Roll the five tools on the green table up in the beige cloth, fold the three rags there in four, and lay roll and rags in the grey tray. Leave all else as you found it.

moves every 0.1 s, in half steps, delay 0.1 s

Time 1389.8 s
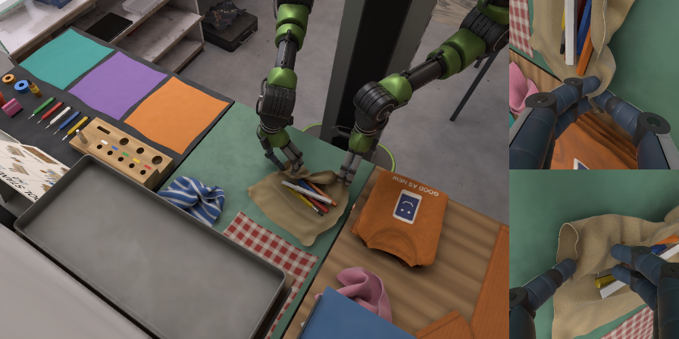C557 R518726394537586466573450453033t500474645i512525647m488525646e524651488 L556720380470577443536564568000t500506646i512497648m488494648e639649444

R512498494
R513498492
R512498491
R510498493
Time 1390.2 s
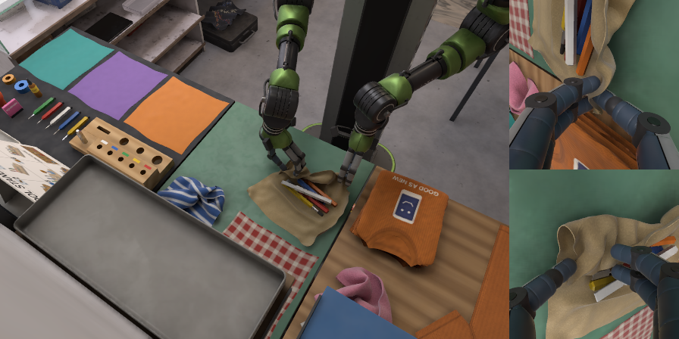C557 R520726393537587466573450453033t500474645i512525647m488525646e524651487 L556720380470577443536564568000t500506646i512497648m488494648e639649444

R509498494
R508496496
R507494498
R505490496
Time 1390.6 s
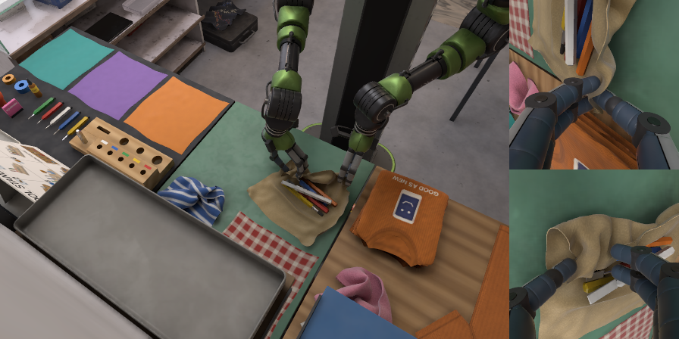C557 R521726392537587466573450453033t500474645i512525647m488525646e524651486 L556720380470577443536564568000t500506646i512497648m488494648e639649444

R504488498
R502488497
R503492500
hold
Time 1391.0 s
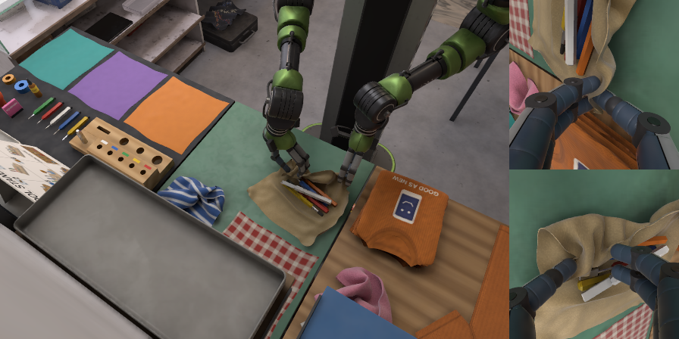C557 R522725391537586466573450453033t500474645i512525647m488525646e524651486 L556720380470577443536564568000t500506646i512497648m488494648e639649444

hold
hold
hold
hold
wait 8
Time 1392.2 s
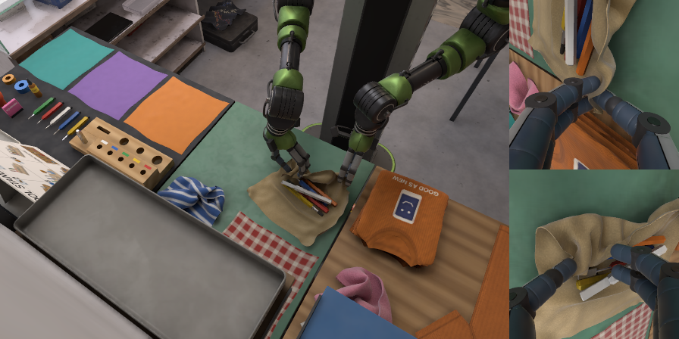C557 R522724391537586466573450453033t500474645i512525647m488525646e524651486 L556720380470577443536564568000t500506646i512497648m488494648e639649444

hold
hold
hold
hold
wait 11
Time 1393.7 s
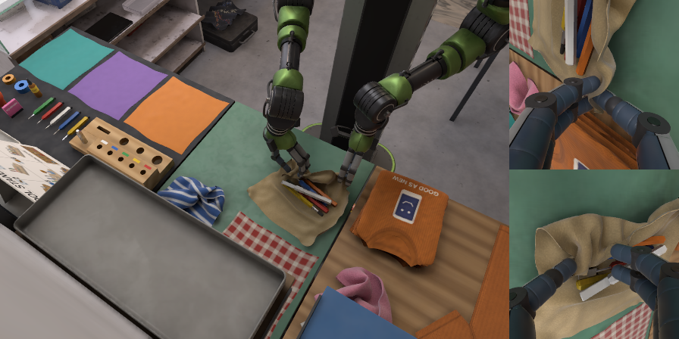C557 R522724391537586466573450453033t500474645i512525647m488525646e524651486 L556720380470577443536564568000t500506646i512497648m488494648e639649444

hold
hold
hold
hold
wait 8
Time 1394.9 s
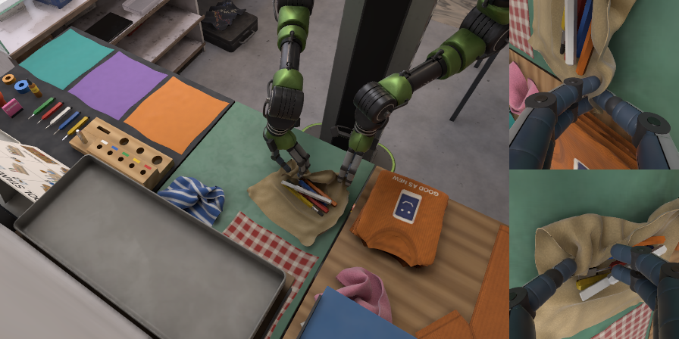C557 R522724391537586466573450453033t500474645i512525647m488525646e524651486 L556720380470577443536564568000t500507646i512497648m488494648e639649444

hold
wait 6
R499502502505500506500t500505500i500495500m500495500
R499506502510500513500
R499508502514502518500t500505500i500495500m500495500
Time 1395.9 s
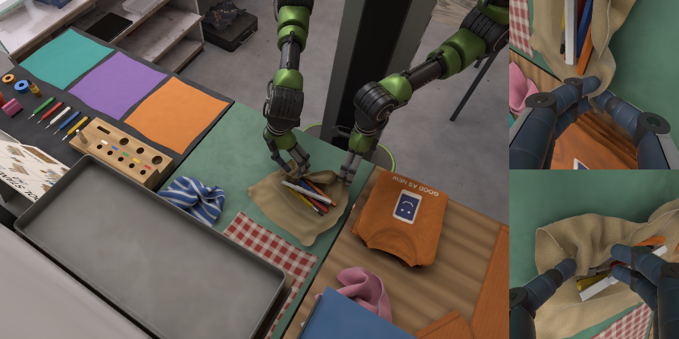C557 R522724391536588468573452452030t500476645i512523647m488523647e524651484 L556720380470577443536564568000t500506646i512497648m488494648e639649444

R499508502515502519500t500505500i500495500m500495500
R499508502516502519500t500505500i500495500m500495500
R499506502515500519500t500505500i500495500m500495500
R500504500514500515500t500505500i500495500m500495500
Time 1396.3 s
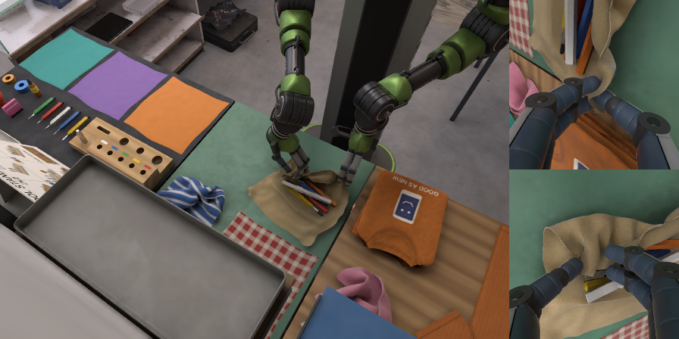C557 R521726391525594476578465447018t500482645i512517647m488517647e524651480 L556720380470577443536564568000t500507646i512497648m488494648e639649444

R499502502509500512500t500505500i500495500m500495500
R500502503508502509500t500505500i500495500m500495500
R500502503507502508500t500505500i500495500m500495500
R502502501507500508500t500505500i500494500m500495500
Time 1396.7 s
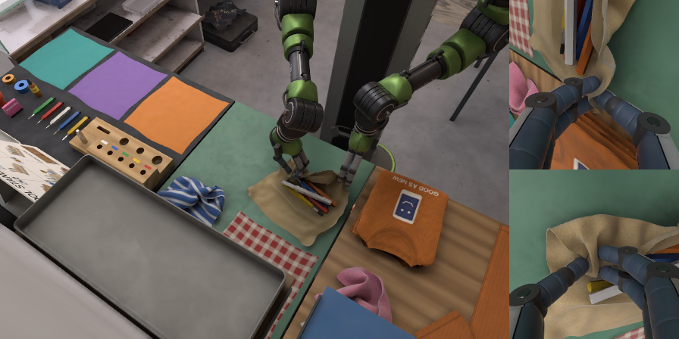C557 R521727391518597481580474445007t500488645i512512647m488511647e524651476 L556720380470577443536564568000t500507646i512497648m488494648e639649444

R499502502507500508500t500505500i500494500m500495500
R500500500507500508500t500505500i500494500m500495500
R502500501507500508500t500505500i500494500m500494500
Rt500507499i500493499m500493499
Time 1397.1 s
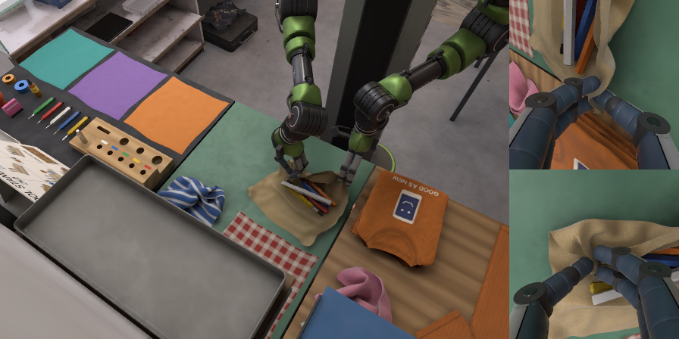C557 R521727391514598485580480444000t500491646i512508648m488508647e524651474 L556720380470577443536564568000t500507646i512497648m488494648e639649444

R500500503t500502499m500492499
Rt500510496i500491496m500492497
Rt500516492i500486493m500487494
Rt500521490i500483492m500485492
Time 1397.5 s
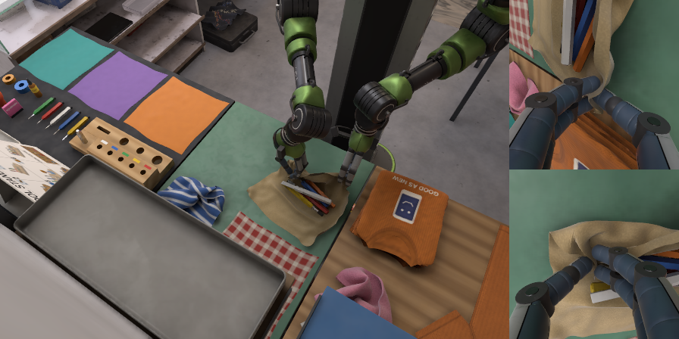C557 R521728391512598487581483444000t500490647i512506649m488506649e524650473 L556720380470577443536564568000t500507646i512497648m488494648e639649444

hold
Ri500484492
hold
hold
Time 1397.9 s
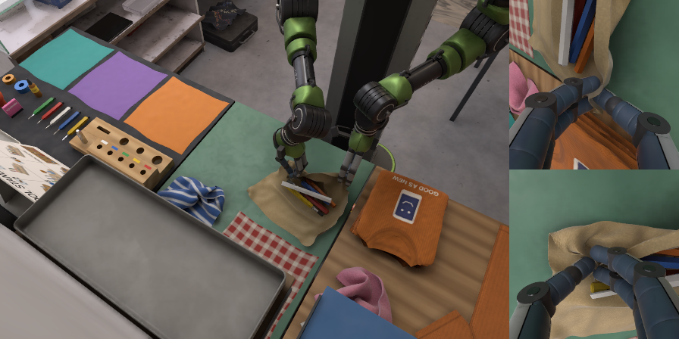C557 R521728391512598487581483444000t500493647i512505648m488505647e524650473 L556720380470577443536564568000t500507646i512497648m488494648e639649444

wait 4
R500494503
R499488504
R498482506
R497482508
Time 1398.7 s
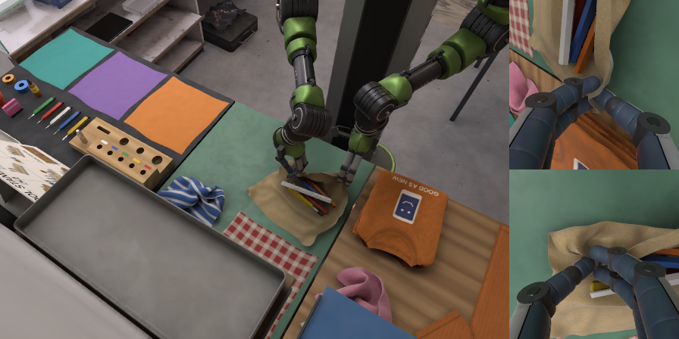C557 R521726392512598487581482444000t500493647i512505648m488505648e524650474 L556720380470577443536564568000t500507646i512497648m488494648e639649444

R497484508500502497500
R497484508498504496500
R495484506496504495500
R494484508495504494500
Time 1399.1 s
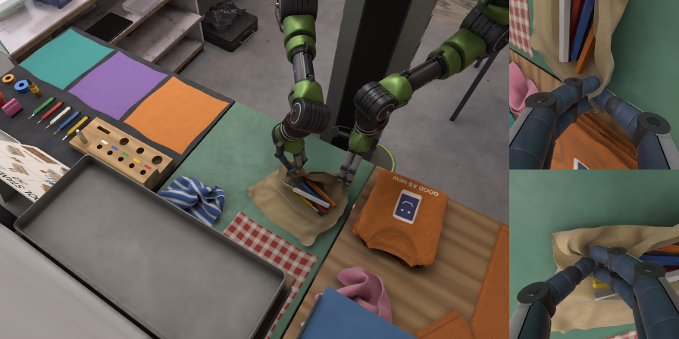C557 R520724393513598486580481443000t500493646i512504648m488505647e524651476 L556720380470577443536564568000t500507646i512497648m488494648e639649444

R491486508495502494500
R493488510495502494500
hold
R498496503
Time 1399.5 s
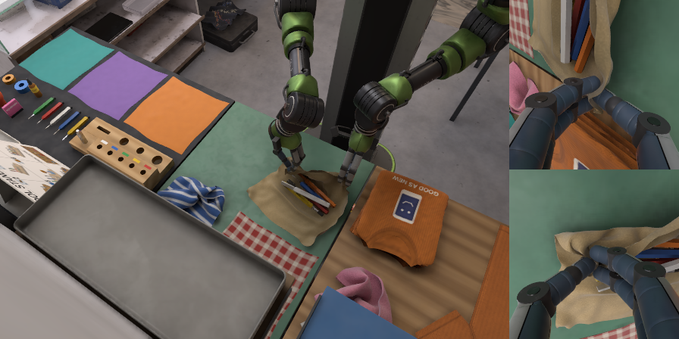C557 R519721394517597483578476442000t500493646i512504648m488505647e524651479 L556720380470577443536564568000t500507646i512497648m488494648e639649444

hold
hold
hold
hold
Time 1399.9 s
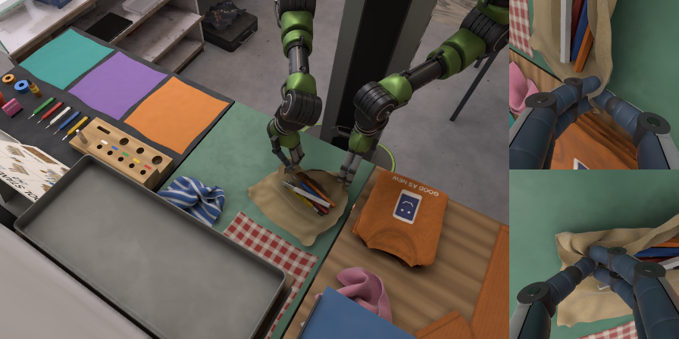C557 R518721394517597483578476442000t500493646i512504648m488505647e524651479 L556720380470577443536564568000t500507646i512497648m488494648e639649444

hold
hold
hold
hold
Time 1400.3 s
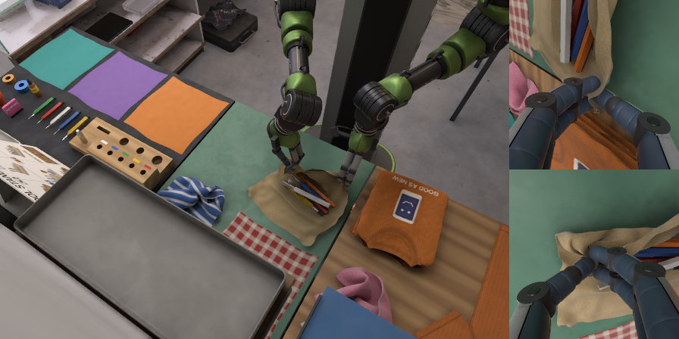C557 R518721394517597483578476442000t500493646i512504648m488505647e524651479 L556720380470577443536564568000t500507646i512497648m488494648e639649444

hold
hold
hold
hold
hold
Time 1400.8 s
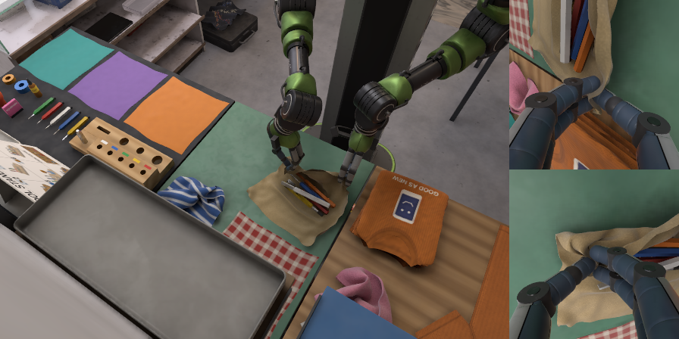C557 R518721394517597483578476442000t500493646i512504648m488505647e524651479 L556720380470577443536564568000t500507646i512497648m488494648e639649444

hold
hold
hold
hold
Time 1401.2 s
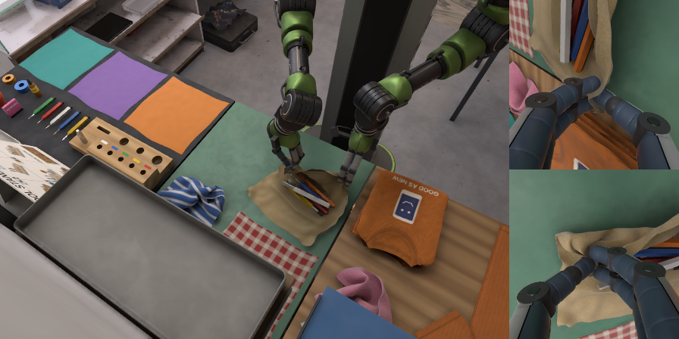C557 R518721394517597483578476442000t500493646i512504648m488505647e524651479 L556720380470577443536564568000t500507646i512497648m488494648e639649444

hold
hold
hold
hold
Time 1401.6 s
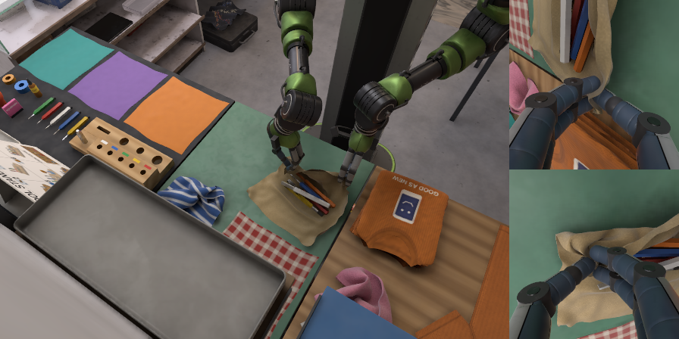C557 R518721394517597483578476442000t500493646i512504648m488505647e524651479 L556720380470577443536564568000t500507646i512497648m488494648e639649444

hold
hold
hold
hold
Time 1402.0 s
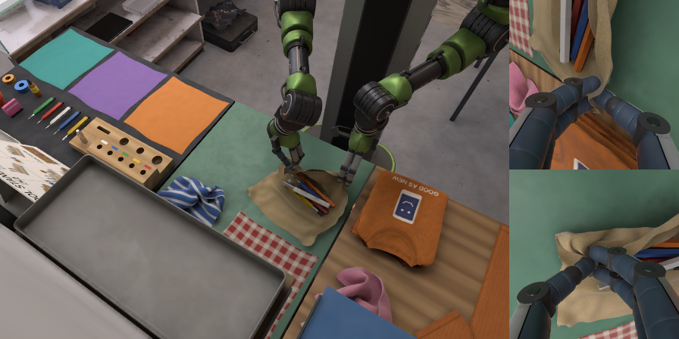C557 R518721394517597483578476442000t500493646i512504648m488505647e524651479 L556720380470577443536564568000t500507646i512497648m488494648e639649444

hold
hold
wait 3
R502496501 L495490494506502502500
R500494500 L490482483514504505500
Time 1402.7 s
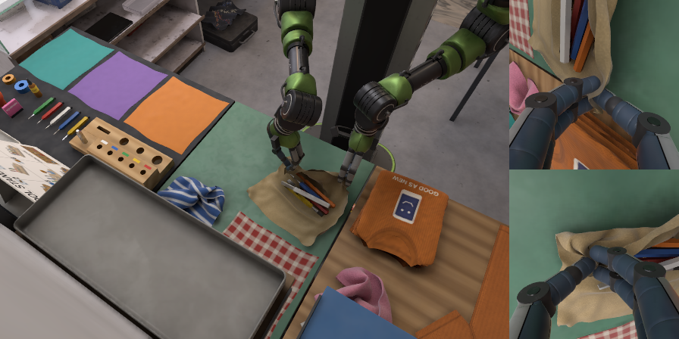C557 R518721394517597483578476442000t500493646i512504648m488505647e524651479 L556720380470577444536564568000t500507646i512497648m488494648e639649444

R500492497 L487478475517506508500
R498492496 L486478472518506509500
R498494496 L486482472518508509500
R496494495 L485482471520506507500
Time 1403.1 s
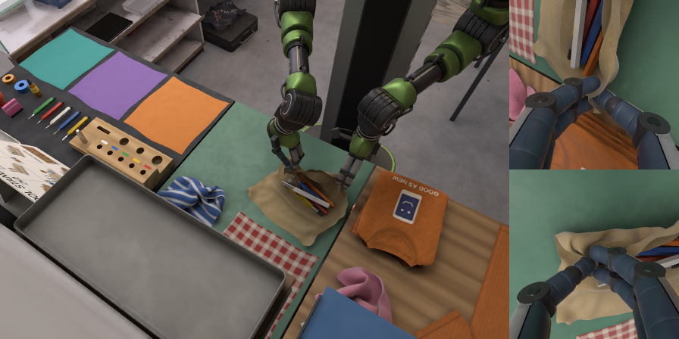C557 R518720393517597483578476442000t500493646i512504648m488505647e524651478 L553717376464581454535558574000t500507646i512497648m488494648e633650443

R495494494 L483488470517504500500
R493494492 L479488469514502495500
R492496491500502500500 L477490467512500491500
R492496491 L477490467511500488500
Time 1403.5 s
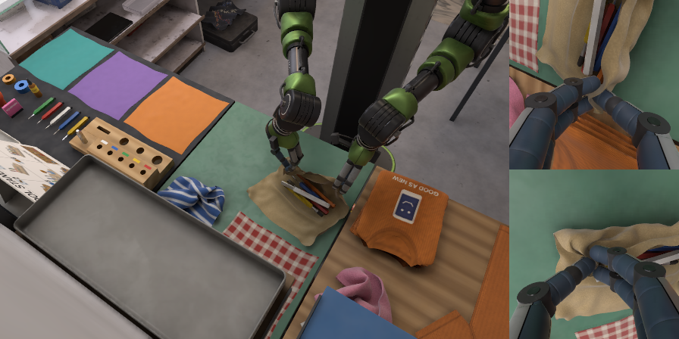C557 R517719392517597483578476442000t500493646i512504648m488505647e524651477 L550715370464585462537550578000t500506646i512497648m488494648e625651437

R490496490 L479492469511500488500
R490498490 L477494470511500488500
R490498487 L478498473510500490500
R490500487 L479502474510500490500
